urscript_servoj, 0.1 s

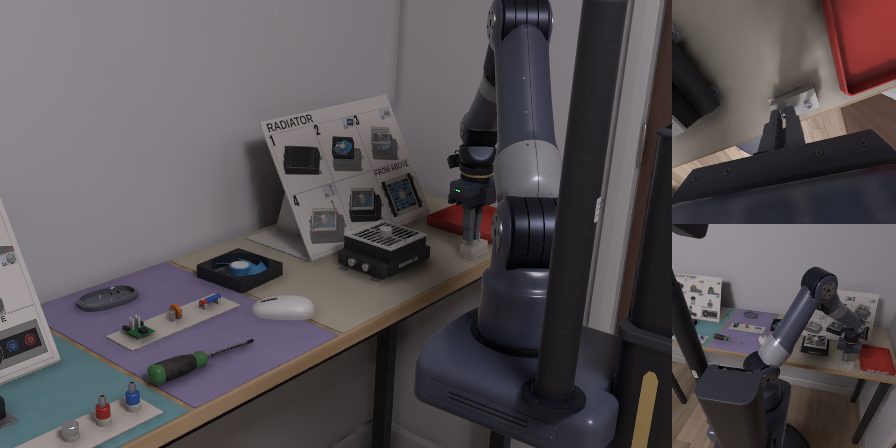R joints 51 43 87 0 50 -41, 352 -363 48, 0 0 -100, -18 -98 0, 8. Torso joints 491. Base. Camera -452 1210 692, 56 -76 -34, -80 -60 3
servoj([0.8928, 0.7551, 1.5143, 0.0003, 0.8741, -0.7088])
rq_move(236)
set_torso([0.491])
set_base([0.000, 0.000, 0.0000])

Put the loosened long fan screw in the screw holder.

servoj([0.8908, 0.7545, 1.5133, 0.0003, 0.8763, -0.7069])
rq_move(202)
